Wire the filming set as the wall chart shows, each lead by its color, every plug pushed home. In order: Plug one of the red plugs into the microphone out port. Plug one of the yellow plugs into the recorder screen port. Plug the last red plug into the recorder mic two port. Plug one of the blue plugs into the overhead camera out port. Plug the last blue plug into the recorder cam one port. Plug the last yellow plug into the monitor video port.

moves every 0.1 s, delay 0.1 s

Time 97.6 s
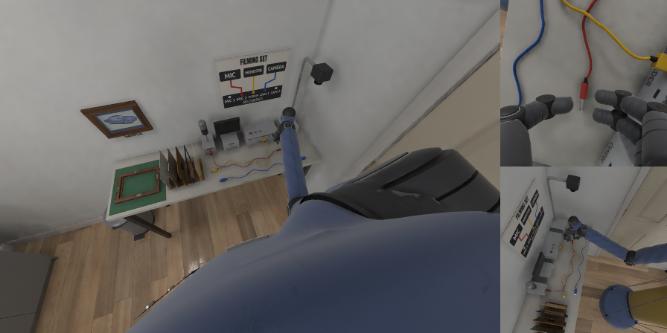C556 R553717442500600500442500581028t500474658i515525660m485524660e555679314

R498502498
R497506498
R495513497
R494517496500499500500
R495518496500498500500
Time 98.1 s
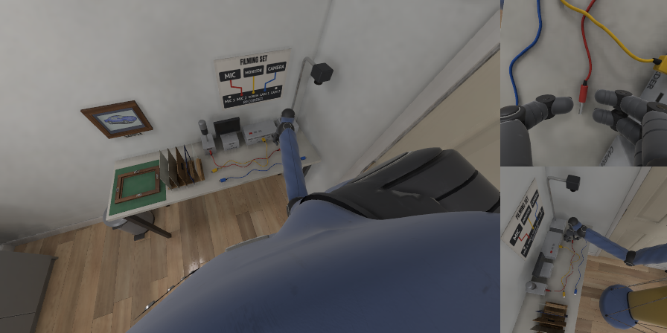C556 R552720441500600500442500581028t500474658i515525660m485524660e554679313

R497515497
R498512498
R499509498
R500505499
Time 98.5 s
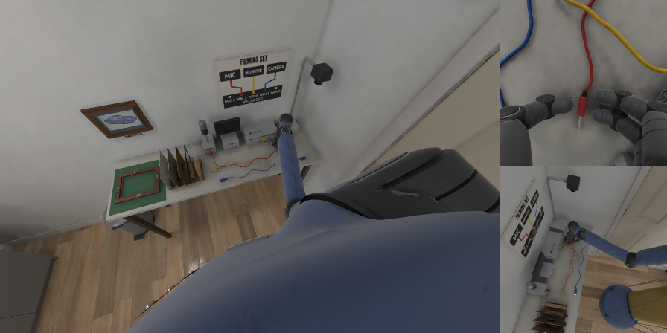C556 R550728440500600499441501580028t500474658i515525660m485524660e553680311

R499503499
R499501499
hold
hold
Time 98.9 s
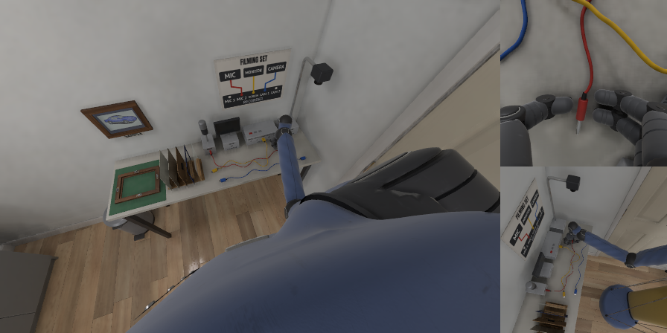C556 R550730441500600500441500580028t500474658i515524660m485524660e552680311

R500499498t500506500i500495500m500495500
R500498498
hold
Rt500503500i500495500m500495500
Ri500496500m500495500
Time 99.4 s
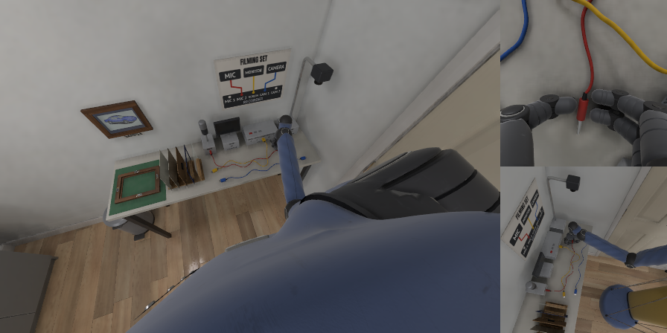C556 R550730440500600500441500580017t500480658i515519660m485520660e552680311

Rt500502500i500496500
Rt500503500i500495500m500495500
Rt500504500m500495500
Rt500504500i500495500
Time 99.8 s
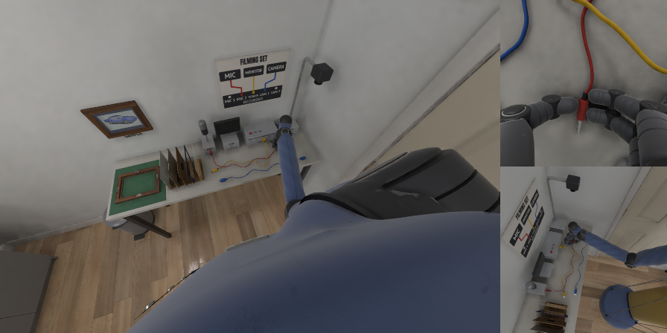C556 R550729440500600500441500580010t500482659i515514660m485514660e552680311

Rt500499500i500495500m500501500
Ri500495500
Ri500494499
Ri500494500
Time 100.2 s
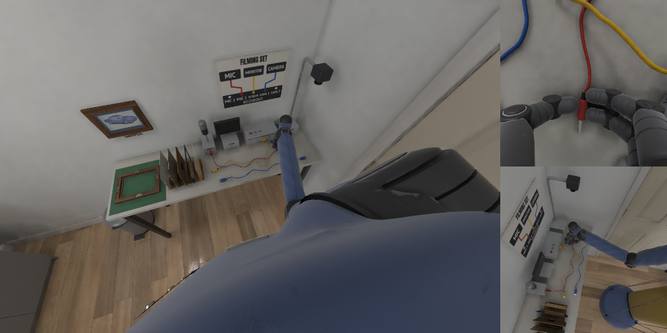C556 R550729440500600500441500580009t500481659i515511661m485514660e552680311

Rt500502499i500499499m500499499
Rt500505498i500499498m500497499
R500498499i500498498
R499496499m500497499
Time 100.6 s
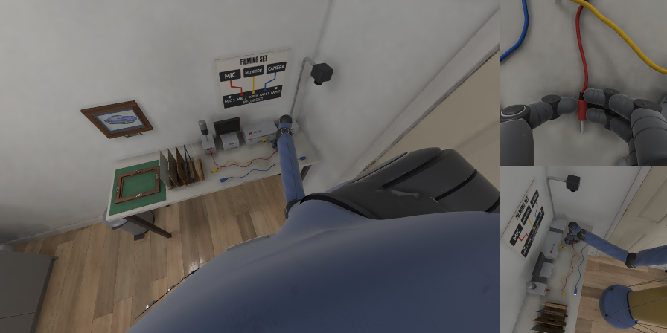C556 R550729440500600500441500580008t500481659i515509660m485514660e552680311

R499493499i500497499
R500491499
R500489499
R500488499
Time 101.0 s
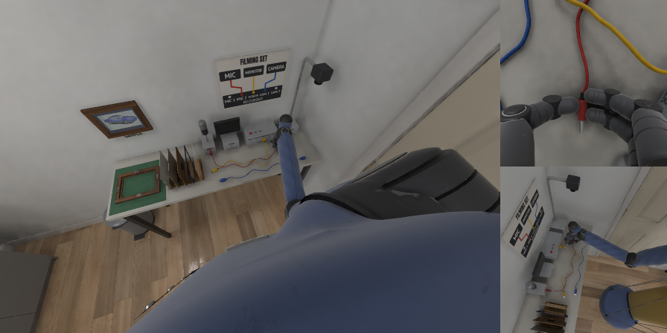C556 R550727440500600500441500580007t500482659i515510660m485514660e553680311

R500488499
R500489499
R499490499
hold
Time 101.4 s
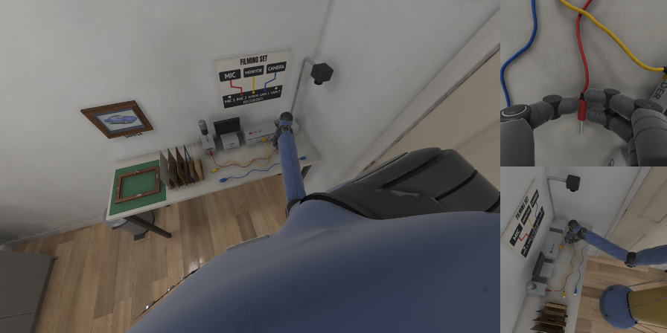C556 R550723440500600500440500580007t500482659i515510660m485514660e553680312

hold
hold
R497494498500497500500t500507497i500494497m500494498
R493491497499494499500t500512494i500491495m500491496
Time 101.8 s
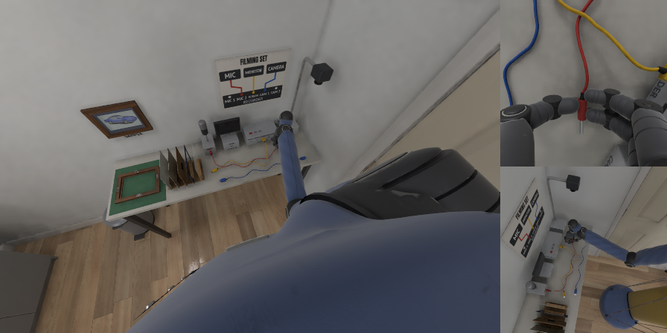C556 R550722440500600500440500580007t500482659i515510660m485514660e554680312

R486486497498489498500t500515492i500488493m500488494
R482484497497484497500i500488493
R480484496496479496500t500514492m500488494
R479486495496477495500
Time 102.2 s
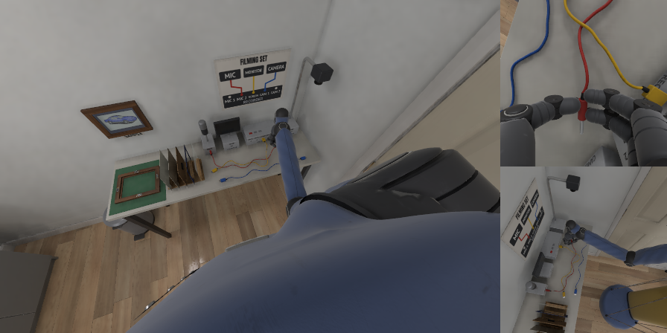C556 R544717440504600497427505568005t500484658i515509660m485513660e554679314

R478489495496476495500i500488493e505496510
R478491496497476495500e504496509
R479493495497476495500
R477495495498476494500
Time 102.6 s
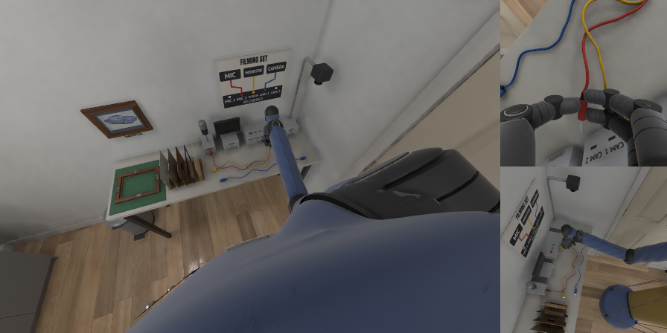C556 R536714438514599495409514538004t500484659i515509660m485513660e557678317

R476497495499476494500
R477498495499476494500
R477500495499477494500
R476502496500478494500
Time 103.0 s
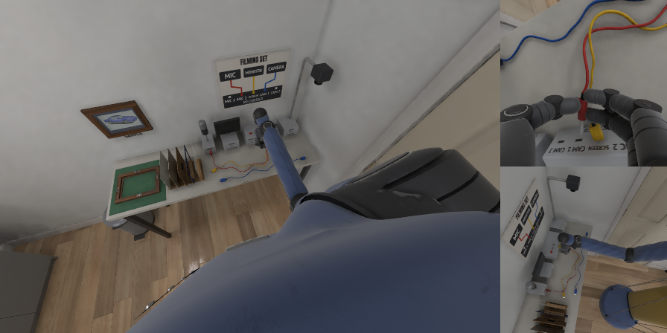C556 R525713436525597501403525501004t500484659i515509660m485513660e559677318

R478505499501480496500
R481508502501483497500
R486510505501488498500
R491510507501492498500
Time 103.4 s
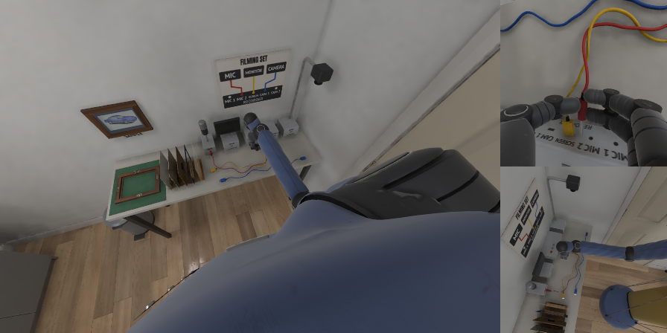C556 R518716437530595508407531479004t500484659i515509660m485513660e561676319

R496508506
R498506504
R498502502500500501500
hold
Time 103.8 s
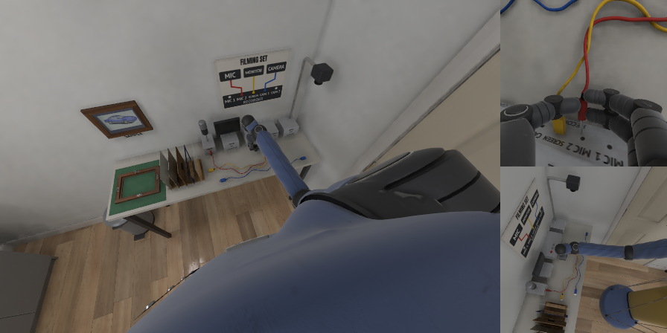C556 R517720440531595510409532475004t500484659i515509660m485513660e562675322

hold
hold
hold
R500499502500499500500
R499499505
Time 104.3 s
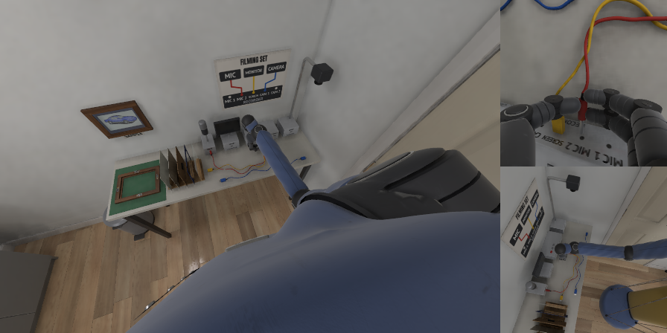C556 R516720440530595510409532474004t500484659i515509660m485513660e561675322

R498499506500499500500
R498499504
R499500502
R499500501
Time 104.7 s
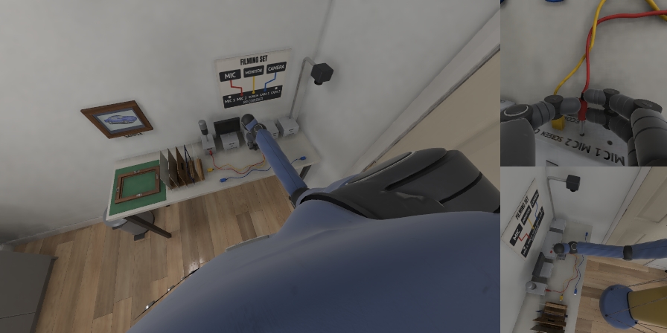C556 R516720442530595510409532473004t500484659i515509660m485513660e560675324

R499500501
R499500502
R499500502
R498498503
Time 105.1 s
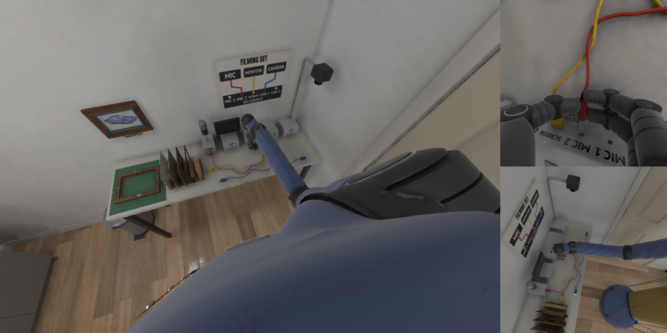C556 R516721444530595510409532473004t500484659i515509660m485513660e560674325

R498497503
R498497503
hold
hold
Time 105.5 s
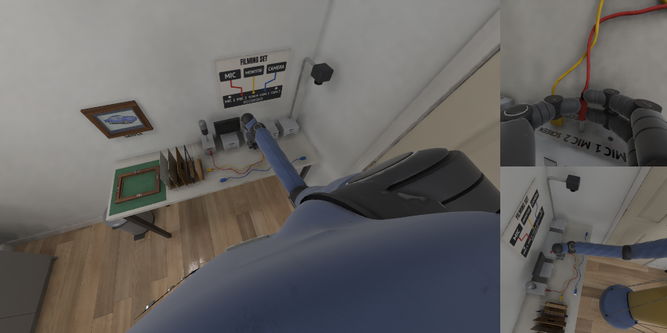C556 R515721445530595510409532473004t500484659i515509660m485513660e559674326

R500498499
hold
R500498499500499500500
R499498502500495500500
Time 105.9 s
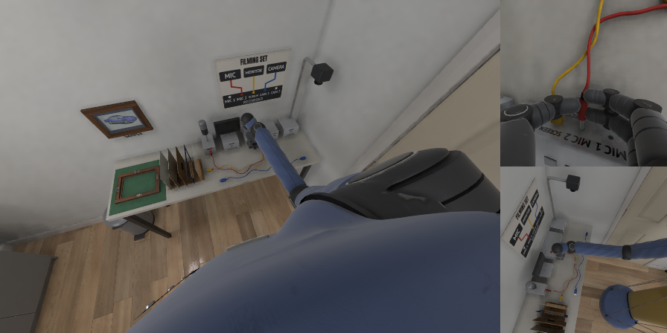C556 R515721445530595510409532473004t500484659i515509660m485513660e559674326

R498498505500491499500
R497498507500493499500
R496498508500497500500
R496498508
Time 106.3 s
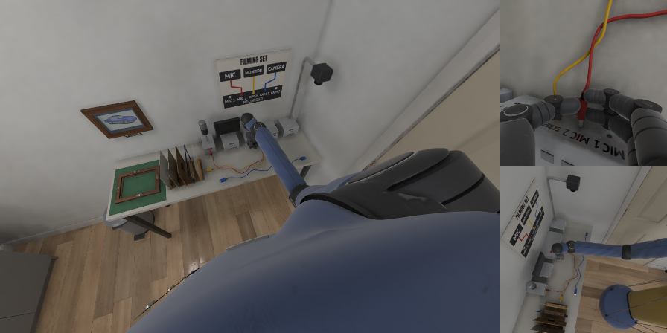C556 R515721448530595512412532465004t500484659i515509660m485512660e559673328

R496498508
R496498509
R496498509
R497498507
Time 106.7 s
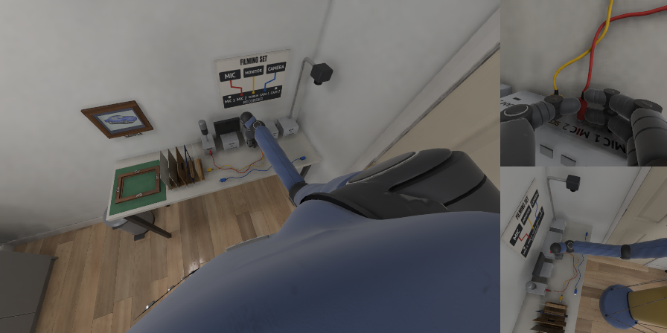C556 R514721451530595512412532465004t500484659i515509660m485512660e558672330

R497498506
hold
hold
R498498503
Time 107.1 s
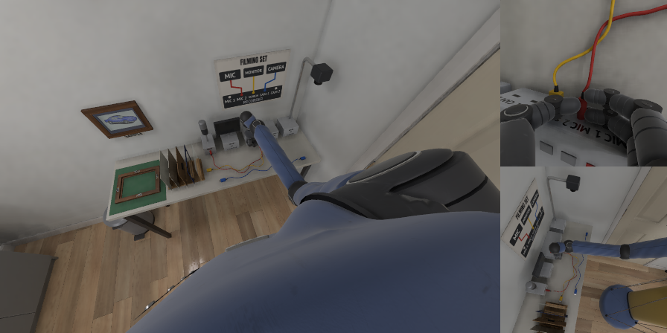C556 R513721452530595512412532465004t500484659i515509660m485512660e557672331

R499498501
R500498499
R500498498
hold
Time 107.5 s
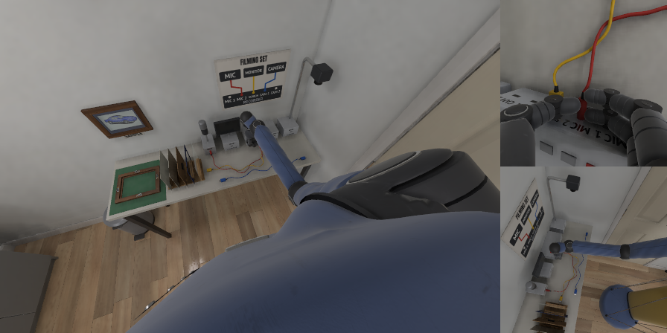C556 R514721451530595512412532465004t500484659i515509660m485512660e558672330

hold
Rt500513492i500489494m500490494
Rt500505496i500498497m500498497
Rt500496499i500509499m500507499
Rt500493500i500511500m500509500
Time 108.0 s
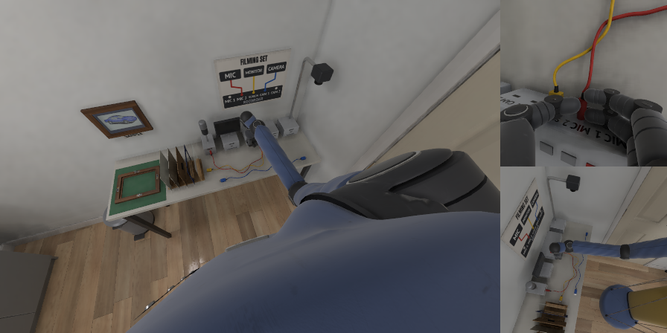C556 R514721451530595512412532465005t500484659i515510660m485512660e558672330

Rt500492501i500512501m500510501
Rm500506501
R500498498t500498500i500503500m500502500
hold
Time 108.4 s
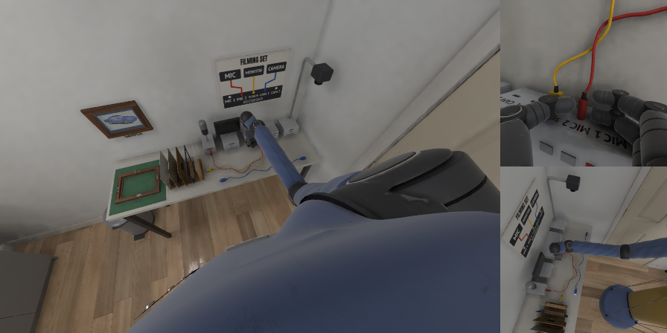C556 R514721450530595512412532465024t500476659i515522660m485522660e558672329

Rt500501500i500499500
hold
R500494499
R500486499
R506480496500503501500
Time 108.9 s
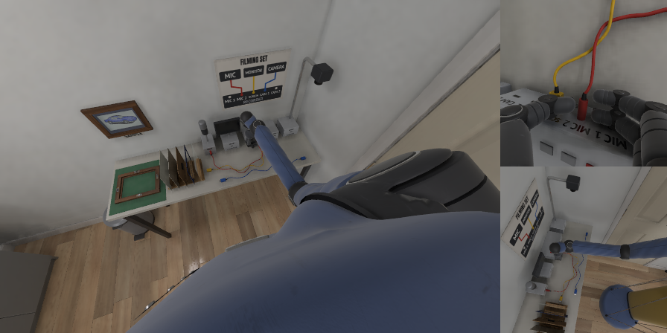C556 R514720450530595512412532465023t500477659i515522660m485522660e558672329

R516476492499508502500
R527481488499514502500
R535489486499518503500
R539497485499521504500
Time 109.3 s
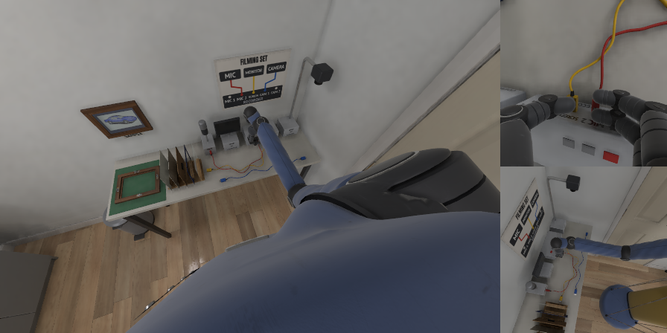C556 R522712447528596508407529478023t500477659i515522660m485522660e558674325

R537500485499522504500
R536499485499523504500
R534499485500523504500
R534499486501524504500
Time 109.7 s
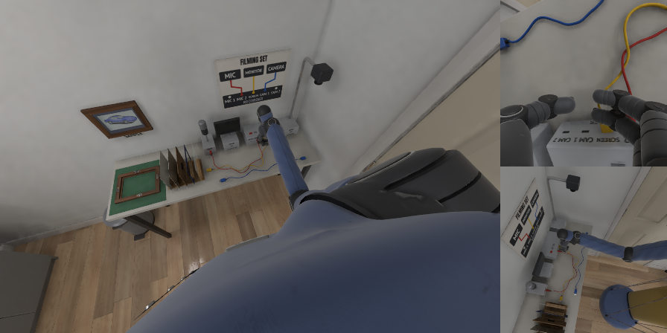C556 R537712441521598499403521508023t500477659i515522660m485522660e559677319

R534499486501525504500
R534499486501525504500
R534499486502524504500
R533500486502524504500e509503488
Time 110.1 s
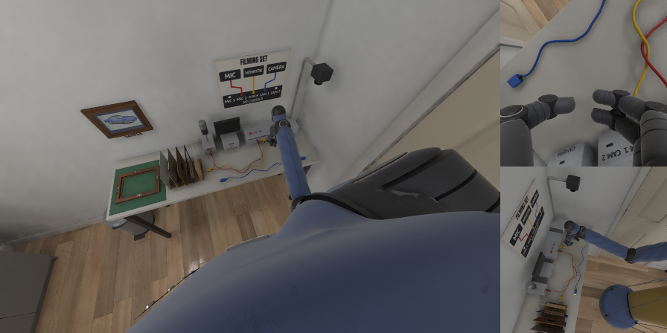C556 R551713436513599494410514542023t500477659i515522660m485522660e560679313

R534500485502524504500e509503488
R535500485503524503500e508504487
R535502484503523503500
R536503484503521502500
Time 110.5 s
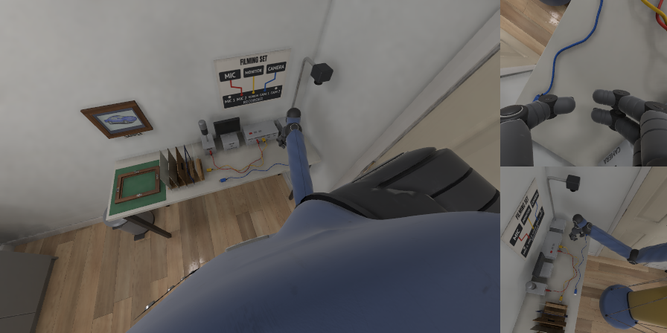C556 R565713430504600495430506571023t500477659i515522660m485522660e562681306

R537504484504520502500
R535505484503518501500
R531504486502514501500
R525503489502509500500
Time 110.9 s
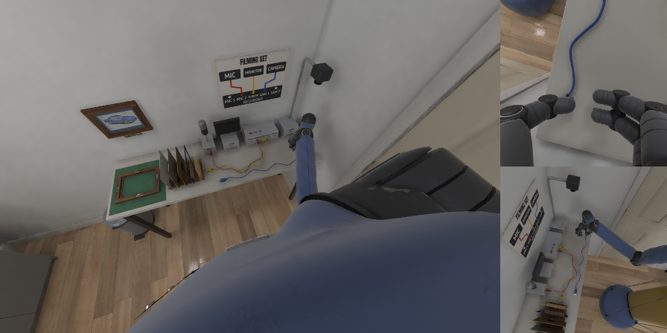C556 R580716424500600499452501588023t500477659i515522660m485522660e563682299

R518502491
R510500494500501499500
hold
hold
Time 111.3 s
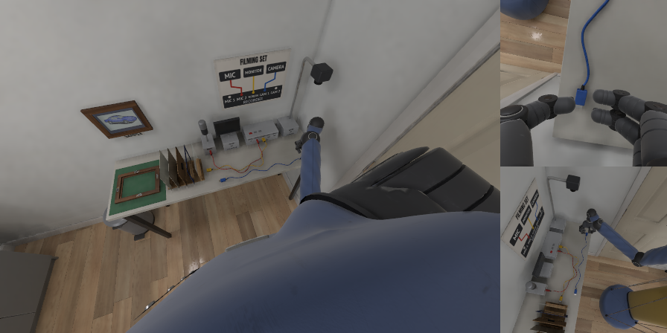C556 R586717422499600500457500590023t500477659i515522660m485522660e564683297

R500498499
hold
R500501498t500494500i500506500m500505500
R500505498
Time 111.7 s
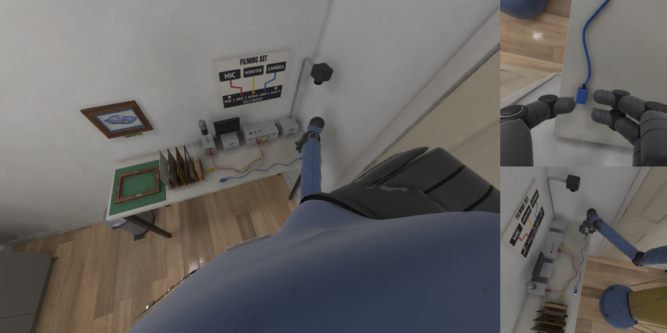C556 R587717422500600500457500590023t500477659i515522660m485522660e564683297

R500510499i500505500
R501515500
R501518499
R500517498
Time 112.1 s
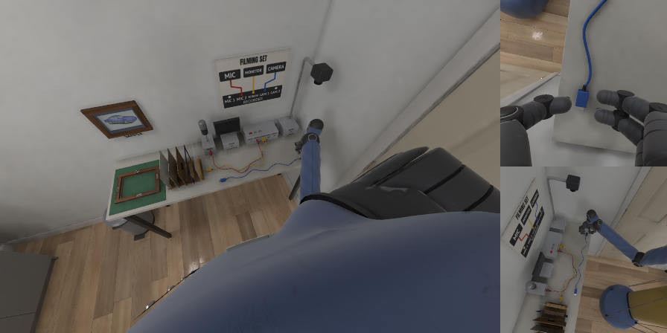C556 R587723422500600500457500590034t500471659i515527660m485527660e563683297

R499514499
R499511499
R500507499
R500504499
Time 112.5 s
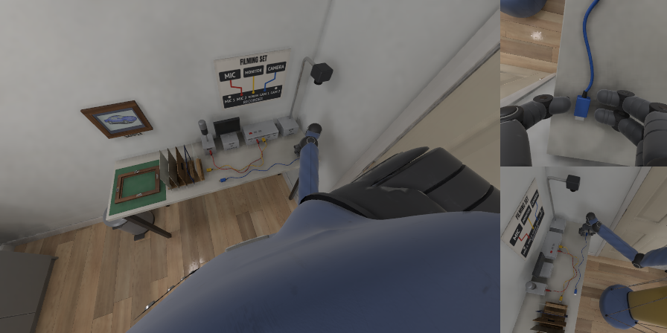C556 R587728422500600500457500590034t500471659i515527660m485527660e561683296

R500502499
hold
hold
R500499498t500510500i500492500m500492500
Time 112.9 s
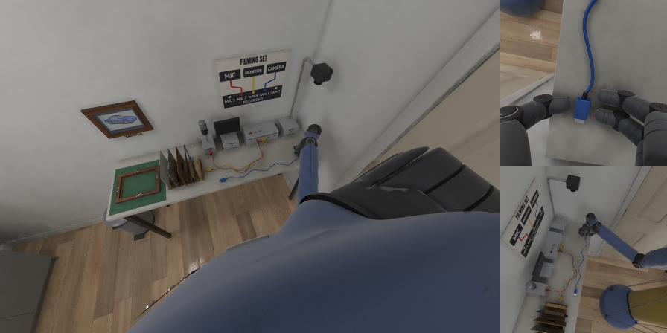C556 R587730422500600500457500590034t500471658i515527660m485527660e561684296

R500498498t500513500i500488500m500488500
R500497499t500512500i500488500m500488500
Rt500500499i500499499m500499499
Rt500505496i500496497m500495497
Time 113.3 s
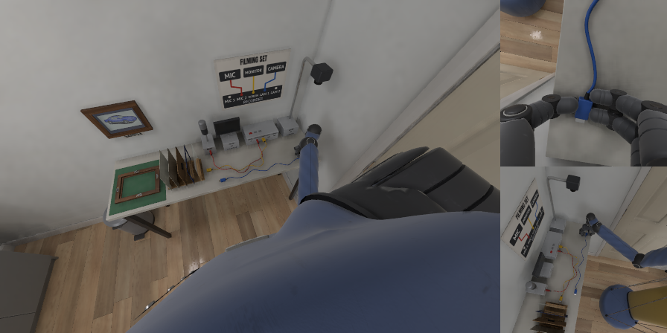C556 R587729422500600500457500590015t500481659i515518660m485519661e561684296

Rt500511493i500491495m500490494
Rt500513493i500490495m500488494
Ri500491496m500488495
R499496499t500513493i500491496
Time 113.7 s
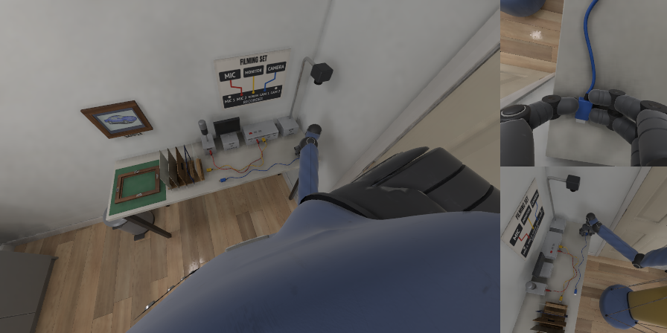C556 R587729422500600500457500590013t500482657i515516658m485518659e561684296

R499492499
R500489499
R500487498
R500486498
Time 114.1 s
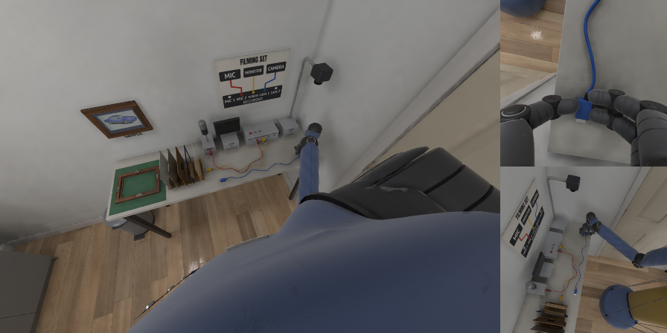C556 R587726422500600500457500590012t500482658i515515658m485518660e562683296

R500487499t500512494i500492497m500488495
R499488499
R499491499t500511494
R499494499t500510495i500493497m500489496
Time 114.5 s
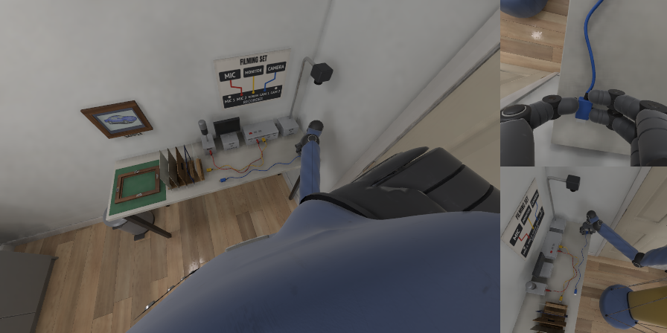C556 R587722422500600500457500590012t500482658i515515659m485518660e563683296

R500497499t500507496i500495498m500491497
hold
hold
R499495502500497500500m500492496
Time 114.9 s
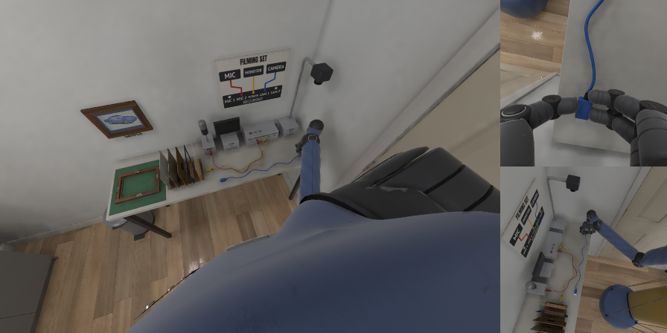C556 R587721422500600500457500590013t500482658i515515659m485518661e563683297

R498492506500493500500t500507497m500492497
R497488512500488499500
R496486516500484499500i500496499
R496485519501480500500
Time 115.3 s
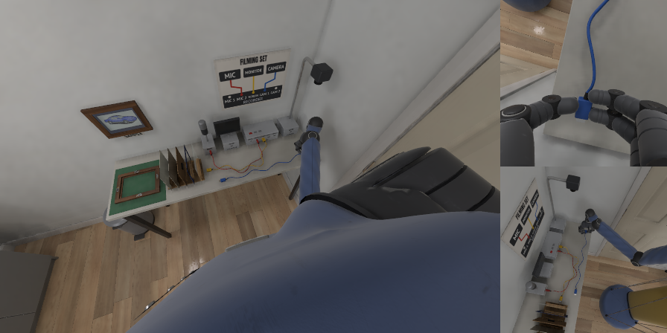C556 R586718426501600500446500584013t500482659i515515659m485518661e563683300

R496487520501477500500t500508496i500495498m500491496
R495489519501476500500t500509495i500494497
R496491519501476499500t500510495m500490495
R496494519501476500500
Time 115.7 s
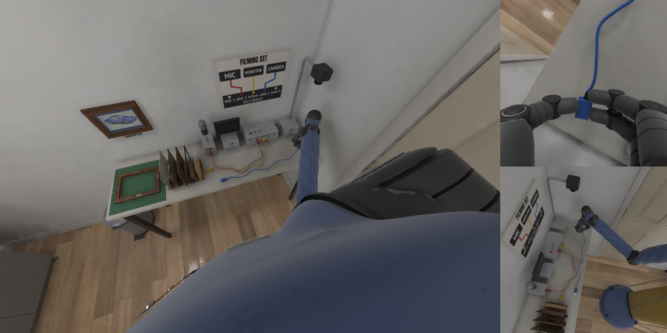C556 R585714435500600501419500558013t500482659i515515659m485518661e559680310

R496496519501475500500
R495497518501475500500t500509495
R495497518501476499500
R496497518501476499500
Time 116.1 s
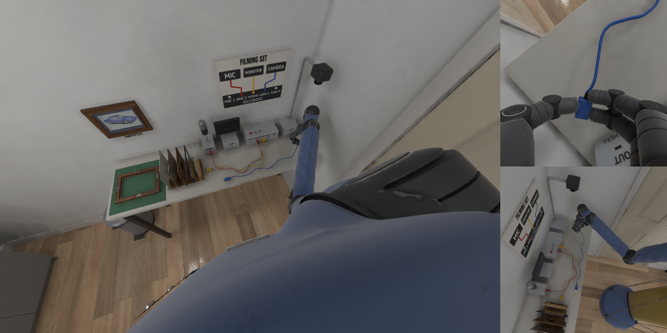C556 R583713442500600501405500530012t500482659i515515659m485518661e556678316

R496497518501475500500
R496498519501475500500
R495499520501476500500
R495500520501477500500
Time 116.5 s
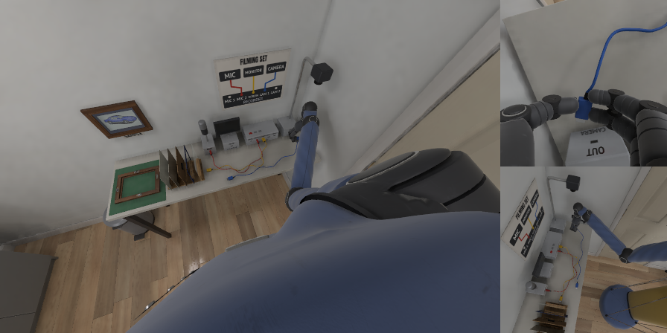C556 R581713452500600502401500490012t500482659i515515659m485518661e553674326

R495501520501478500500
R495504519501480500500
R496505518501483500500
R496508514501489501500
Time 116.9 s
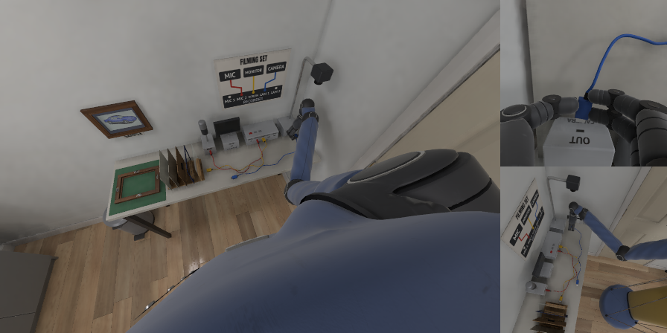C556 R579716460499600502408500462012t500482659i515515659m485518661e553670333

R496509511501493501500
R497508507
R498504505
R499501502
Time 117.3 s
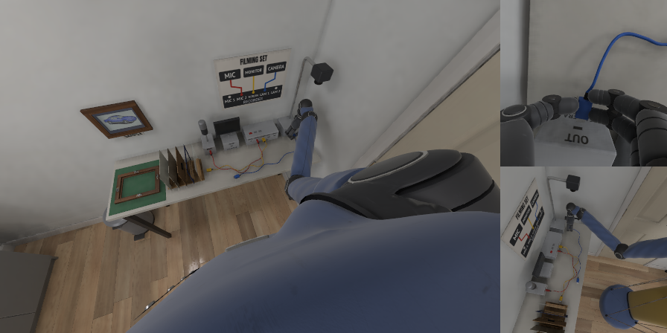C556 R578719464498600502410499456012t500482659i515515659m485518661e553669336

hold
hold
hold
R498498503499499499500
